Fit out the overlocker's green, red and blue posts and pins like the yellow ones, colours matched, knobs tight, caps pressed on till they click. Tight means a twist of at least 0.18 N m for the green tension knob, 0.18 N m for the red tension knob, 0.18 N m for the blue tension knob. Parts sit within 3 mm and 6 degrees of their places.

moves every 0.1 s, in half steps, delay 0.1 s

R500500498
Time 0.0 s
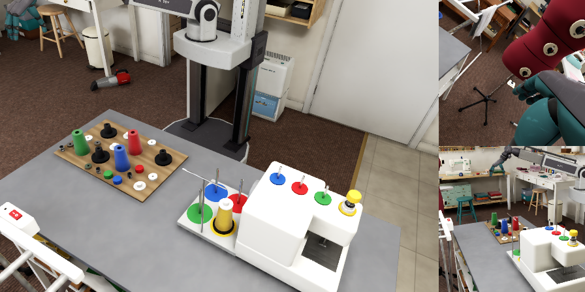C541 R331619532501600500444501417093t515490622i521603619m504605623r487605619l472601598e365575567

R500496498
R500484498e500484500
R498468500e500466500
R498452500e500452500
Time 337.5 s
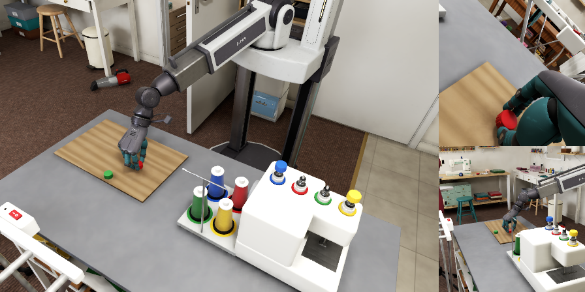C541 R441689440500600499460500408022t515528622i524564623m506565622r492528568l484530559e466631483

Rm500494498r500500496l500501499
hold
Rt501512497m500495498l500501499
R505486495500494500500
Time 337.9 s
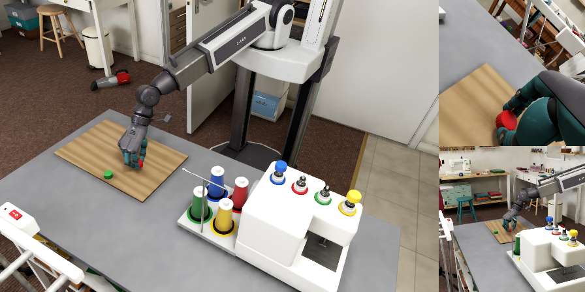C541 R441689440501600499460500408022t515527622i524564623m506565623r492528566l483531558e466631483

R518464489500486500500r500501497
R539444479500478500500
R561434469500472500500
R576432460500466500500
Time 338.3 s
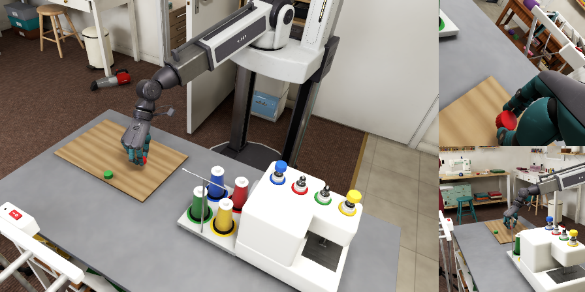C541 R447680437500600500471500404022t515527622i524564623m506565623r492529564l483531557e468625482

R582434457500464500500
R585436454500466500500
R588438456500466498500
R588440456500464498500
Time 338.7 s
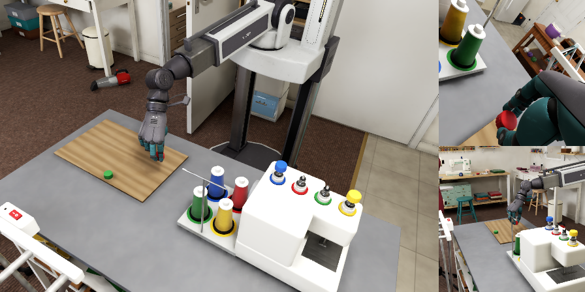C541 R464666428499600500496500400022t515527622i524564623m506565623r492529564l483531556e477613475

R587440454500464498500
R587442452500466498500
R587442452500466498500
R587444454500464498500
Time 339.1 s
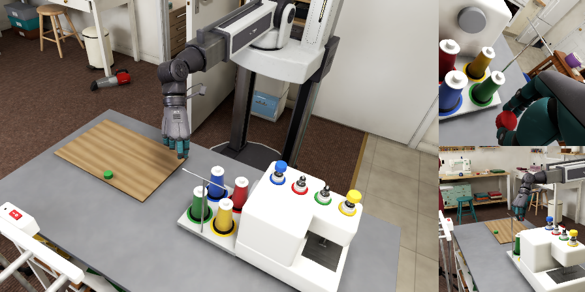C541 R485652418499600500525500403022t515527622i524564623m506565623r492529564l483531556e489600464

R589442453500464498500
R589442453500464498500
R589442453500466498500
R587444454500466498500
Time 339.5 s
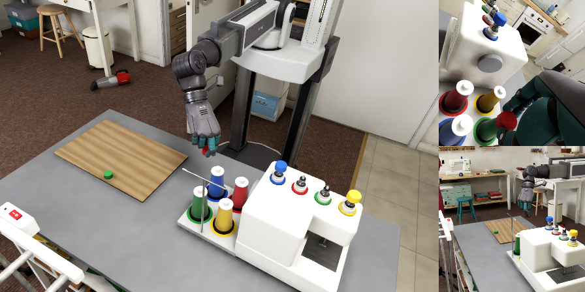C541 R504640408499600500548500413022t515527622i524564623m506565623r492529564l483531556e499590453

R589444451500464498500
R589446451500464498500
R589446451500466498500
R591448453500466498500
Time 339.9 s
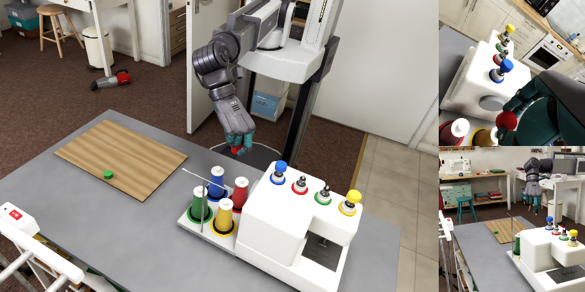C541 R524628398499600500569500428022t515527622i524564623m506565623r492529564l483531556e510580439

R591452453500466498500
R593458451500466498500
R594468448500466498500
R593488451500466498500
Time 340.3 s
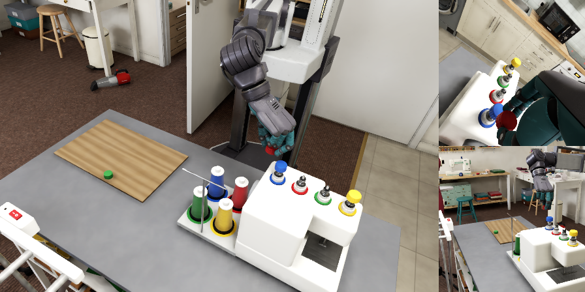C541 R544620388500600500585500448022t515527622i524564623m506565623r492529564l483531556e524573423

R586516456500468498500
R565538466500478498500
R539550479500490498500
R515540491
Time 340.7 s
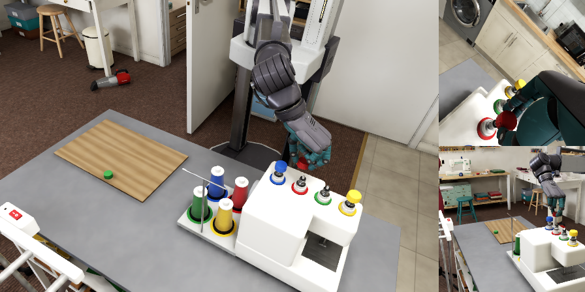C541 R558626380500600500593500462022t515527622i524564623m506565623r492529564l483531556e534578412

R502520500
hold
hold
hold
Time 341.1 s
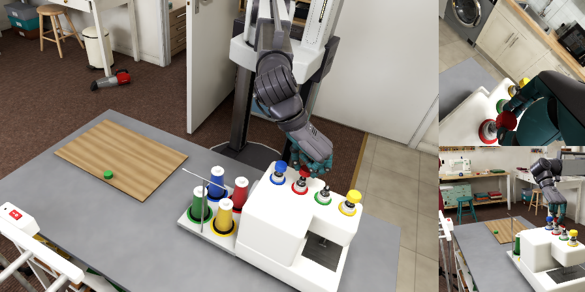C541 R559629380500600500593500462022t515527622i524564623m506565623r492529564l483531556e535580412

hold
hold
R496498501
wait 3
R497502496t500512496
R497506494
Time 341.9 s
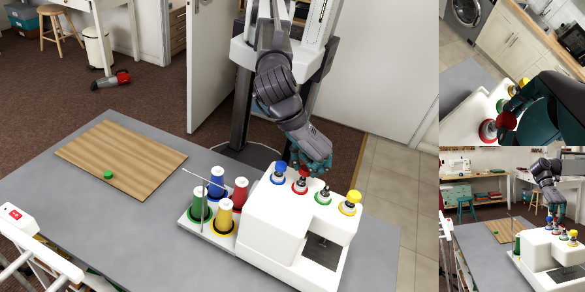C541 R559629380500600500593499462022t515527622i524564623m506565623r492529564l483531556e535580412

R497510496
R498510500
R498510500
R498510500500504500500
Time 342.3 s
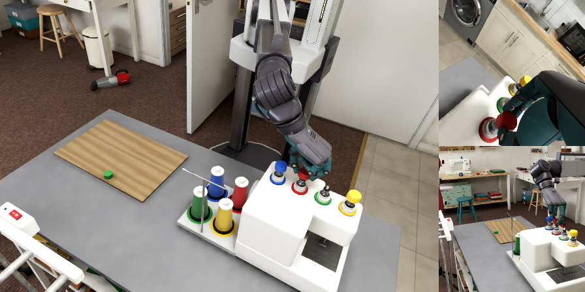C541 R559631379501600500593499462022t515527622i523564623m506565623r492529564l483531556e534582411

R498506500500526500500
R498502498500552500500
R498502498500578500500
R496502499500596500500
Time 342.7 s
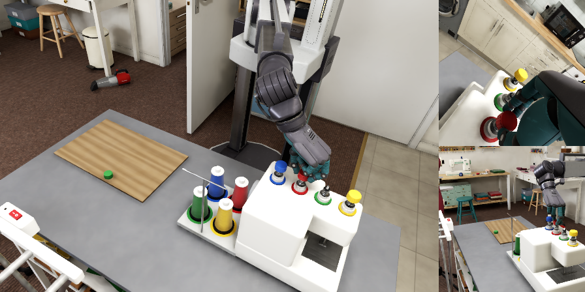C541 R559632379500600500575500433022t514527622i524563623m506565622r492529564l483531556e538583420

R496500499500604500500
R496500499500606500500
R496500499498606500500t503513497
R496500499498608500500
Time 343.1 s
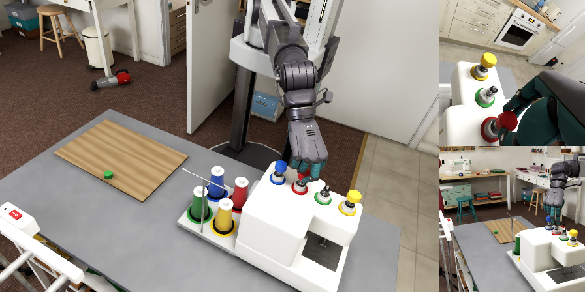C541 R559632379501600501508501400022t514527622i524563623m506565622r493529564l483531556e552583431

R496500499500608500500
R496502499500606500500
R496502499500606502500
R496502501502606502500
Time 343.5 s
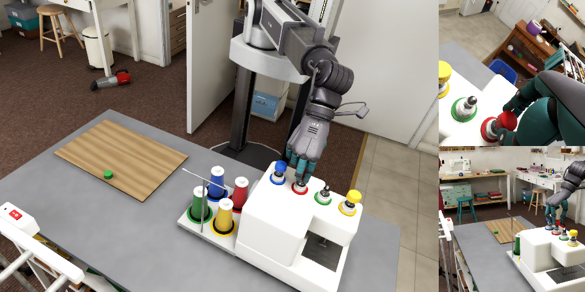C541 R558632379501600499436500423022t515527622i524563623m506565622r493529564l483531556e569583428

R494502501502608502500
R494502501502608500500
R496502501502608500500
R496502501504604499500
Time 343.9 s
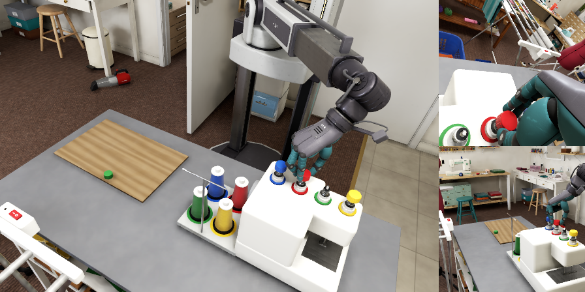C541 R558632379501600498401501490022t515527622i524563623m506564622r493529564l483531556e580582411

R496502501504590499500
R496502501504570499500
R496502501502542500500
R496500501502516500500
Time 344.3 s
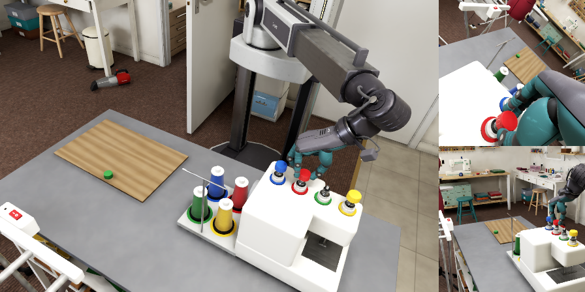C541 R558632380500600499408501540022t514527622i524563623m506565622r493529564l483531556e581582397

hold
hold
R496502501t502510497i499497499m500497499
R496502501502494500500t501503500i500499500m500499500r500500499
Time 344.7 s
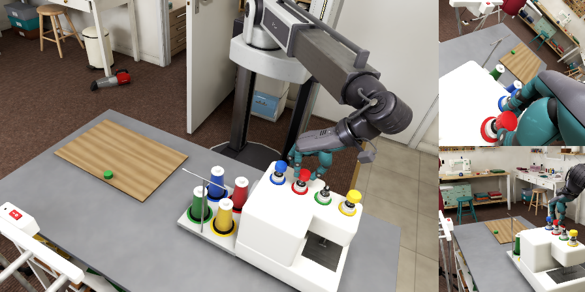C541 R558631380500600499409500541022t515527622i524563623m506564622r493529564l483531556e581582397

R496502501500472500500t500499500i500501500m500501500r500500499
R498502498500446500500r499500500
R498500498500420500500i500501500m500502500r499500500
R498500498500402500500t499500500i500502500r500500499
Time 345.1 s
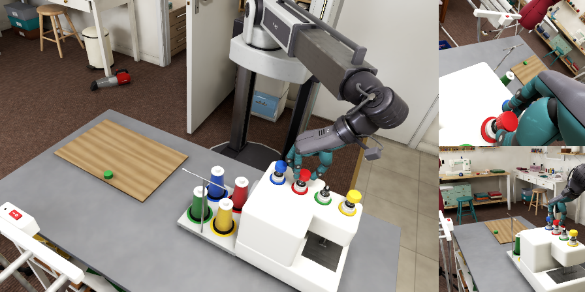C541 R558632379500600500401500515025t515524623i524564623m506565622r492529564l483531557e581583402

R498498500498392500500t499498499i500504500m500503500r500500499
R500498500498390500500t499495499i500509500m500506500r500500503l500499504
R500498500498390500500t500496499i500507500r499501506l500500504
R500498500498390500500t500499500l500500509
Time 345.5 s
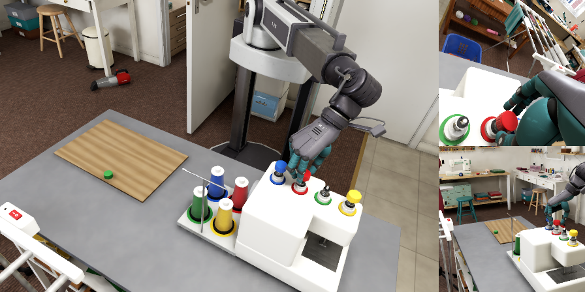C541 R558632379500600501425501434036t515520622i524571623m506571622r492529567l483531559e573583424

R500498500496390501500t500502500r499502509l500500505
R498498500496390501500l500501508
R498498500498392498500
R498498498498392498500t500501500r500501503l500501502
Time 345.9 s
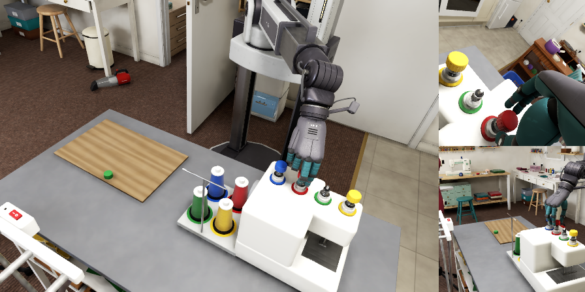C541 R558632379499600501484501401036t515522622i524572623m506572622r491531576l482531567e561583431

R498498498498392498500l500501502
R498498500498390498500l500501502
R498498500500390498500l500501503
R498498500500394498500
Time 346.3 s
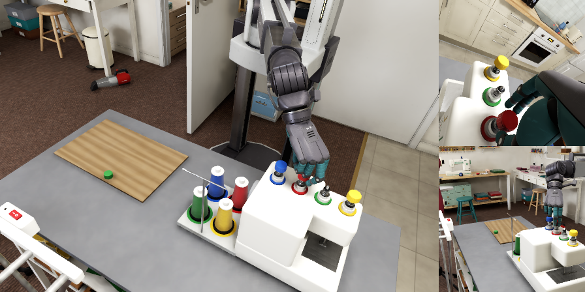C541 R559632379499600500559500419035t515522622i524572623m506572622r491532578l482532569e544583426

R498498500500408498500
R498498500500428498500
R498498500502458498500
R498500500502484500500
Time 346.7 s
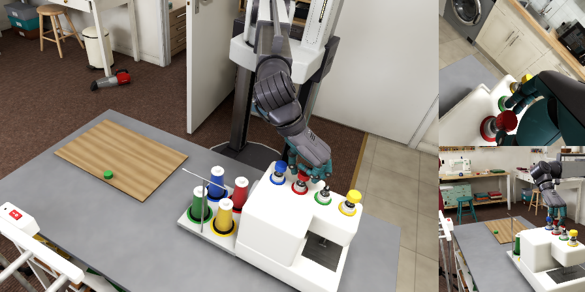C541 R559632379500600499595500468035t515522622i524572623m506572622r491532579l482532570e534583410

R498500500
hold
Rt500501500i500496499m500499500
Rt500505500i500493499m500496500
Ri500494500
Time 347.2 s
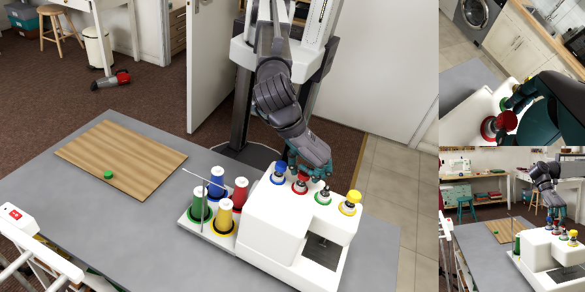C541 R559632379500600500595500469031t515524622i524569623m506571622r491532579l482532570e534583409

Rt500504500i500497500m500496500
Rt500499500i500497500m500496500
Ri500496500m500496501
Rm500496500
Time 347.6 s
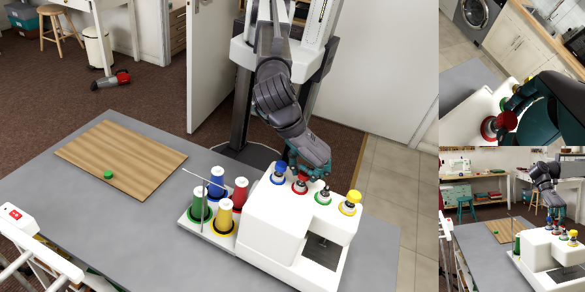C541 R559632379500600500595500469026t515525622i524565623m506566623r491532579l482532570e534583409

Ri500501500m500495500
Rt500503500i500499500m500499500
Rt501508498i499496499m500497498r500499497l501500499
R496500501500504500500m500497498r500499496l501499496
R498500500500526500500t501507498m500496498
